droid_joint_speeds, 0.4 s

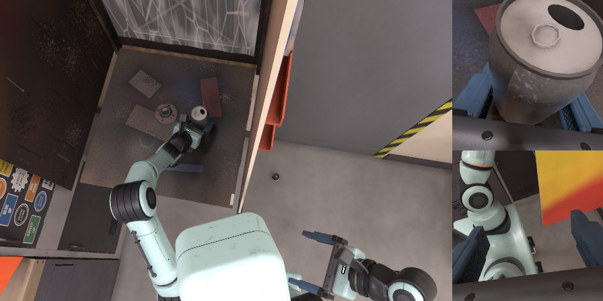R joints -24 -38 2 108 21 87 126, 118 -103 438, 13 73 -67, 98 -18 0, 94. L joints 10 29 -7 112 124 26 17, 543 232 60, 79 -29 -54, -35 -94 0, 68. Torso joints 339. Camera 83 60 1260, 29 5 -96, 17 -99 0

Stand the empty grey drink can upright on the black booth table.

[0.00, 0.00, 0.00, 0.00, 0.00, 0.00, 0.00, 0.00, 0.00, 0.05, -0.01, -0.02, 0.04, 0.02, -0.04, 0.33, 0.000]
